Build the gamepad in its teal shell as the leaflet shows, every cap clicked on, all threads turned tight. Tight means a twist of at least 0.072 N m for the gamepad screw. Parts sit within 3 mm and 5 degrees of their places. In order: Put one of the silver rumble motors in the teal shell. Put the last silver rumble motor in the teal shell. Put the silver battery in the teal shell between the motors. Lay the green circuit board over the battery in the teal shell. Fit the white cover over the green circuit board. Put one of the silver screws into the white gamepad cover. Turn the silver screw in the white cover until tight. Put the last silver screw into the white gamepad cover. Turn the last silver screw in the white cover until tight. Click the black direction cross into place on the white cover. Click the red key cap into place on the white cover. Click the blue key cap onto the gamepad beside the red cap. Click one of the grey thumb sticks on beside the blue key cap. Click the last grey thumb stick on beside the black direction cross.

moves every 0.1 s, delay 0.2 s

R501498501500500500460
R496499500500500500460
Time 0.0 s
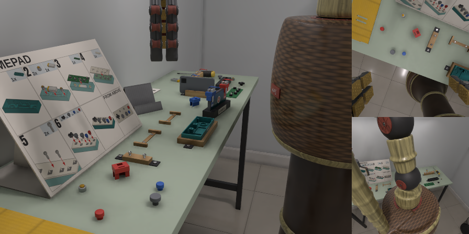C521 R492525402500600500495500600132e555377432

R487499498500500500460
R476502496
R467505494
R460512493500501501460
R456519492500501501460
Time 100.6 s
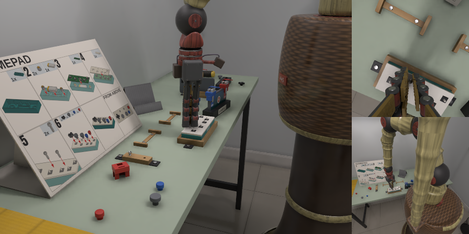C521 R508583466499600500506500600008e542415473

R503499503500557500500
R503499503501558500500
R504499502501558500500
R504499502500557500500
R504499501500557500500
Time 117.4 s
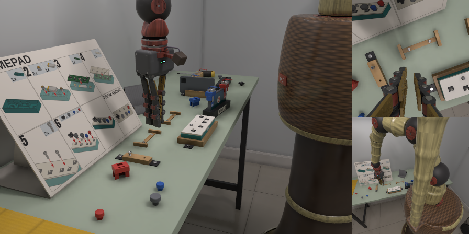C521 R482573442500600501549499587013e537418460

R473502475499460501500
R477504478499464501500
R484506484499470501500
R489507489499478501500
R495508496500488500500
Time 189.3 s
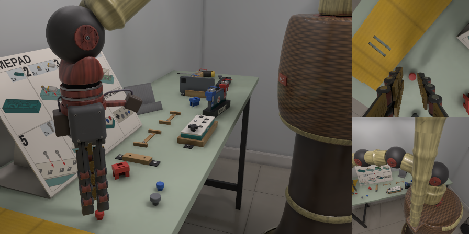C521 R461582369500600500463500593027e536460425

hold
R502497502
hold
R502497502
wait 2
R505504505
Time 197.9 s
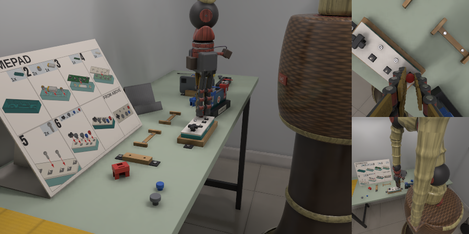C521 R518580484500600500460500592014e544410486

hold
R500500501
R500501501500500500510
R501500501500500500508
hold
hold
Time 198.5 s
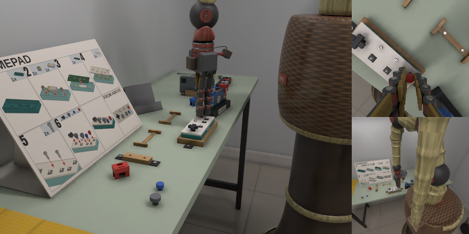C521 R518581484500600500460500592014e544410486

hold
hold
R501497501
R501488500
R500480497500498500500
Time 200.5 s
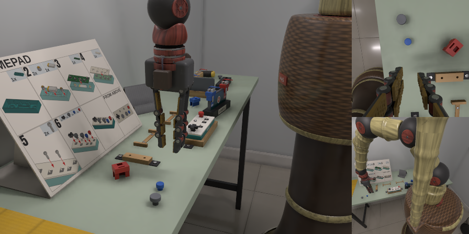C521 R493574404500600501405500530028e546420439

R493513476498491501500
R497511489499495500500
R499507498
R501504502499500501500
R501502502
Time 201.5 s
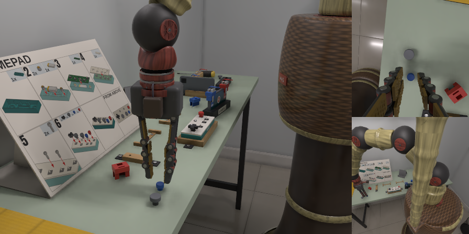C521 R489581392500600500401500516028e544431432

R501512509500499500500
R502514508
R501510503
R501506501
R501504501
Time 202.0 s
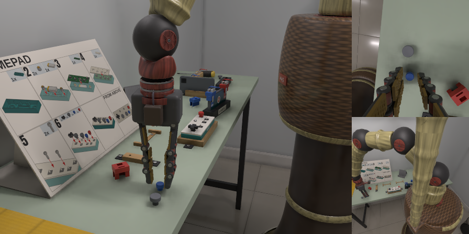C521 R489587395500600500401500515028e542435433

hold
R501500501
R501499501500500500473
hold
hold
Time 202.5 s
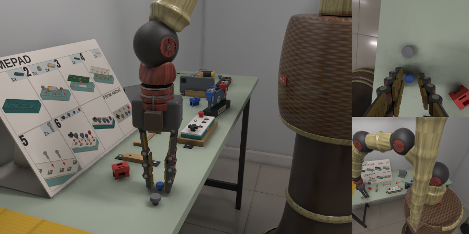C521 R489589395500600500401500515028e542436432

hold
hold
hold
hold
hold
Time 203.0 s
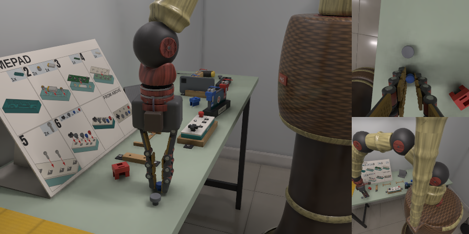C521 R489589395500600500401500515015e542436432

hold
hold
R501488501
R502477503
R505470513499498500500
R511471527500496500500
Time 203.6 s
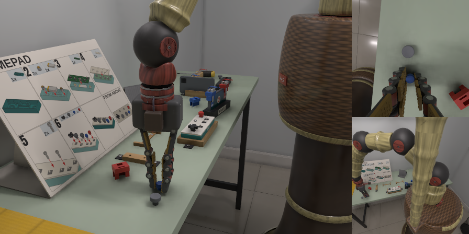C521 R489586394500600500401500515015e543432433

R516474541500494500500
R519479552500493500500
R522486559501492499500
R523490560501492499500
R523493560501492499500
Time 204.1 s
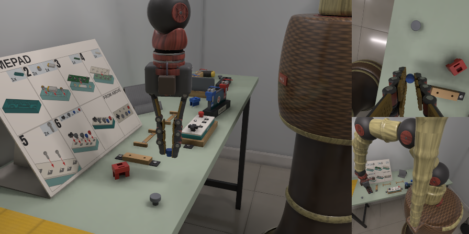C521 R496574413499600499400499506015e547415446

R523495560501493500500
R523497561501493500500
R523499561501492500500
R523499561501492499500
R523499559501492500500
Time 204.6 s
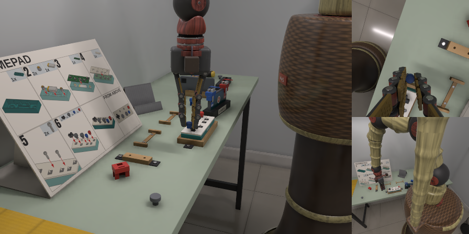C521 R509572445499600499400499492015e549406463

R521499555501493500500
R519501549501494500500
R514505538501495500500
R510508527501496500500
R505509514
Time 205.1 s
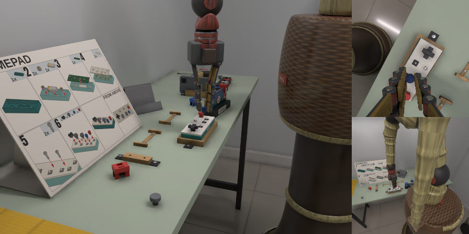C521 R520572473500600499402499479015e550403479

R502507505
R501505501500500500500
R501503501
hold
hold
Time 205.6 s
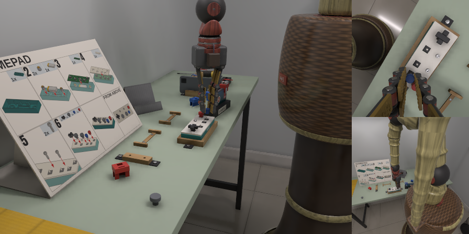C521 R522577478500600500403500476015e548406481

hold
hold
R500502501
R499505501
R499505502
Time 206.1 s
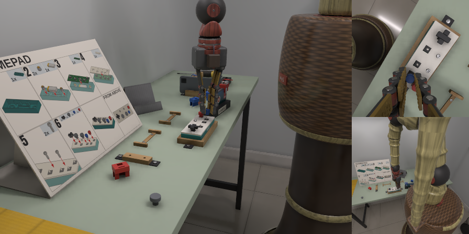C521 R522577478500600500403500477015e547407481

R500504502
R502503501
R502502501
hold
hold
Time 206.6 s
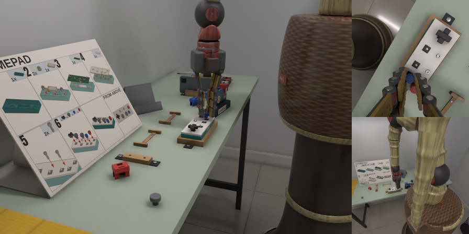C521 R521579478500600500403499477015e546409481

R502499501
R502496501
R501493500
R501491500
hold
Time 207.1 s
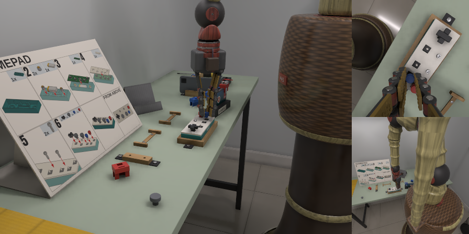C521 R521578478500600500403500477015e547408481

hold
hold
hold
R501501501
R502503501
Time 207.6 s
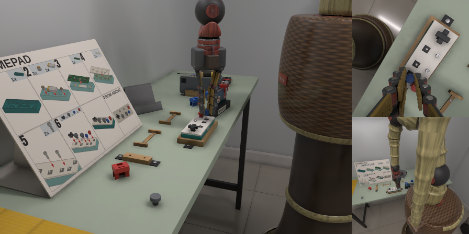C521 R521577478500600500403500477015e547407481

R502504501
R501504501
R501504501
R501502501
R501500501
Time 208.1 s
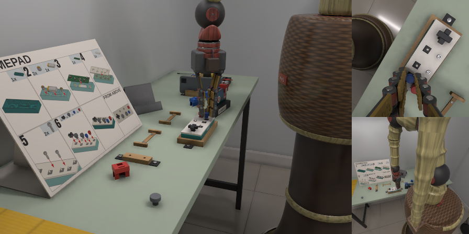C521 R521580478500600500403500477015e546409481

hold
hold
R501503501
R501506501
R501508501
R501511501
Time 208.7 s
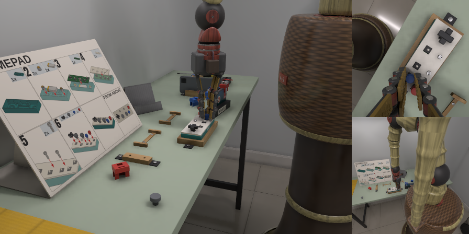C521 R521581478500600500403500477015e545410481

hold
hold
R501507501
R501502501
R501499501
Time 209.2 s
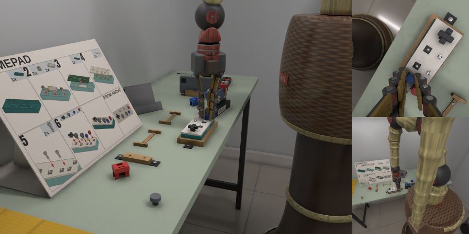C521 R521581478500600500403500477015e545411481

R501497501
R502497501
hold
hold
hold
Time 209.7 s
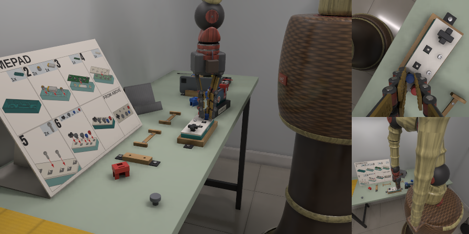C521 R521581478500600500403500477015e546410481

hold
R501500501
R501501501500500500510
R501500501500500500508
hold
hold
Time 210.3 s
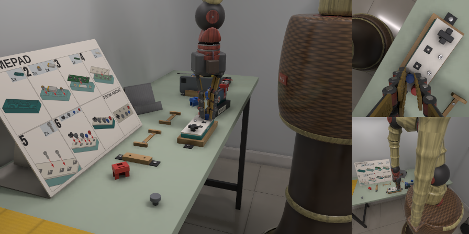C521 R521581478500600500403500477015e545410481

hold
hold
R500497501
R501489501
R500480498500501500500
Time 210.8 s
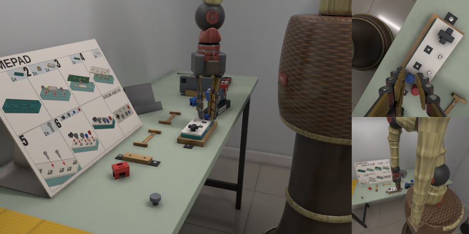C521 R521581478500600500403500477023e545410481

R496478485500504500500
R491483470500508500509
R485491455500512500500
R481496445500514500500
R481499441499515499500
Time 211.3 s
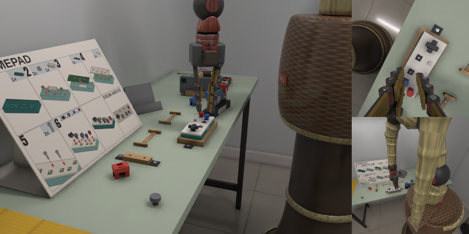C521 R517573467499600500401499487023e549404474

R481498441499515500500
R481498441499515500500
R481498441499515500500
R481499441499515500500
R481499441499515500500
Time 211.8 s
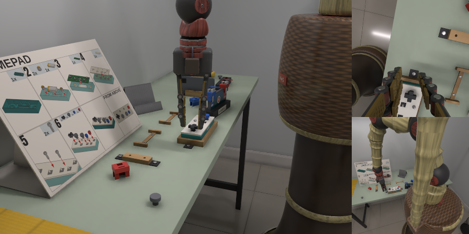C521 R506573435500600501401500515032e548410455

R480499441499515501500
R480498441499515501500
R481498441499514500500
R481499442499514500500
R483502447499513501500
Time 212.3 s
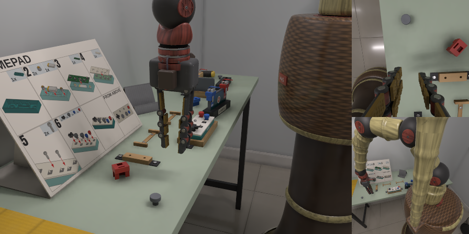C521 R495573403500600501409500541032e547419438

R485505454499512501500
R489508465498510501500
R492510477498507501500
R497510490499504500500
R499507498
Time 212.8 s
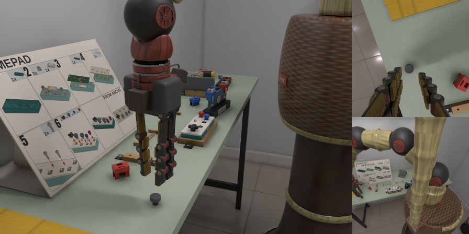C521 R487577381500600500419500558032e545432427

R501504501
R501502501
R501501501
R501499501
hold
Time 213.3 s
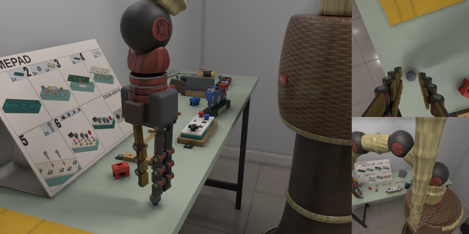C521 R486580380500600500419500559032e544436427

hold
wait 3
R501497501
hold
hold
hold
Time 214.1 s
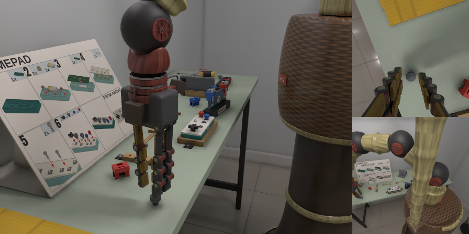C521 R486580380500600500419500559032e544435427

R503505505
R504512508
R504514508
R502510503
R502507501
R502505501
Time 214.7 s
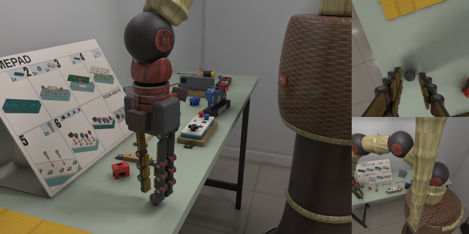C521 R487585382500600500419500559032e544439427

hold
R500499501
R500498501500499501468
hold
R502498501500500500500
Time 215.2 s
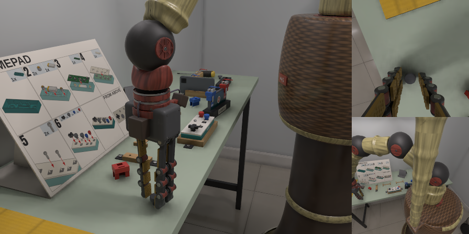C521 R487587382500600500419500559032e543440426

hold
hold
hold
hold
hold
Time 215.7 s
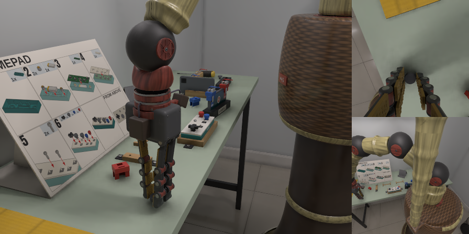C521 R487588382500600500419500559021e544440426

hold
hold
R501487501
R501476503
R505468515
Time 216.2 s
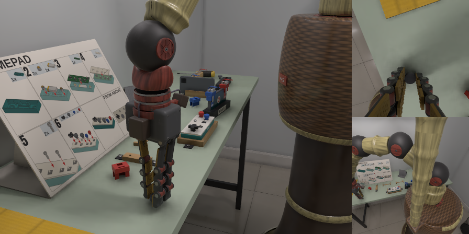C521 R488586382500600500419500559020e544439427

R512470531
R516474547
R518480558
R521487563
R521490564
